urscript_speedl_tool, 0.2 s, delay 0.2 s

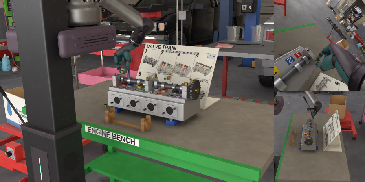R -77 326 1542, 0 100 0, -96 0 26, 2, tips 15 34 124, 16 58 125, 7 44 64, -10 41 57, -21 41 51. Base. Camera 499, -1 27 96, 100 3 0

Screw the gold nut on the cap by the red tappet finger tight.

speedl(in_tool([-0.002, 0.001, 0.000, -0.02, 0.01, 2.12]), a=5)
rq_move(255)
set_thumb([0.000, 0.000, 0.000])
set_index([0.000, 0.000, 0.000])
set_middle([0.000, 0.000, 0.000])
set_ring([0.001, 0.010, -0.005])
set_little([-0.002, 0.005, -0.005])
set_base([0.000, 0.000, 0.00])
